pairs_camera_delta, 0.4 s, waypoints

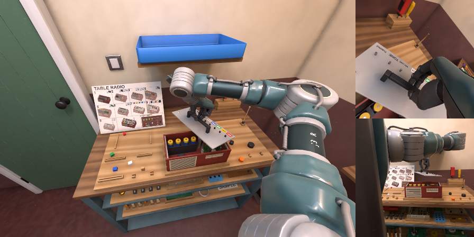R 90 -5 585, -1 76 65, 82 -36 44, 8, tips 14 36 123, 23 59 125, 6 59 124, -10 43 56, -22 42 51. Base. Head -31 40. Camera 630, 0 -77 -64

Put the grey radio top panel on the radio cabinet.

position x=-26 y=+69 z=+4 rotation rx=-0.6 ry=+10.9 rz=+9.3 grip=-8 thumb thumb_x=+7 thumb_y=+35 thumb_z=-19 index index_x=-2 index_y=-18 index_z=-8 middle middle_x=-1 middle_y=-19 middle_z=-11 ring ring_x=+0 ring_y=+0 ring_z=+0 little little_x=+0 little_y=+0 little_z=+0 | base forward=+0 left=+0 turn_left=+0.0
